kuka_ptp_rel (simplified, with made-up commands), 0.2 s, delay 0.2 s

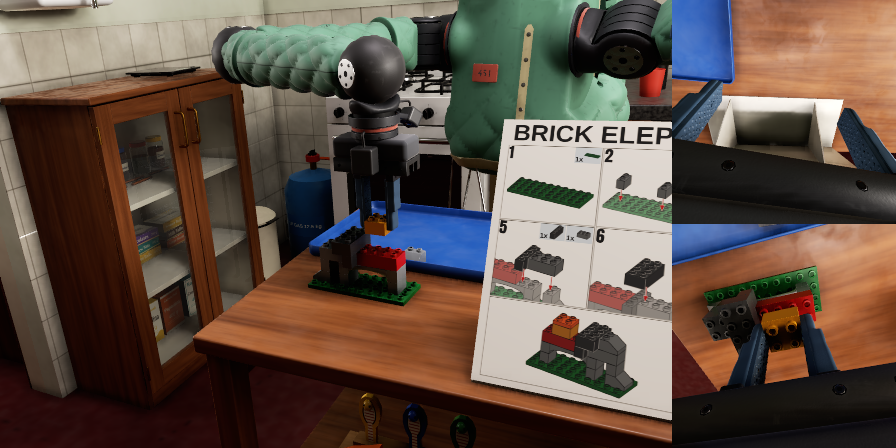R joints 93 18 -92 87 -87 89 -118, 814 90 113, 0 0 -100, -13 99 0, 30. L joints 145 76 -124 119 110 -101 41, 581 469 318, 0 0 -100, 0 100 0, 110. Torso joints 551. Camera 1479 538 400, -74 -58 -34, -60 80 -7

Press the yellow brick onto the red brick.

R: PTP_REL {A1 -0.01, A2 -0.03, A3 -0.01, A4 -0.05, A5 0.00, A6 0.01, A7 -0.02}
R: GRIP(19.4)
